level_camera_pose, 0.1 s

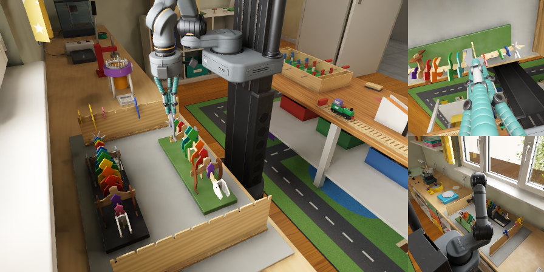R -116 465 855, 2 100 1, -83 1 55, 8. Base. Camera 710, 0 56 83, 100 0 0
R471616464502600501417501555008 B500500500

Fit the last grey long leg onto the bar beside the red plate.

R471625464502600501417501555000
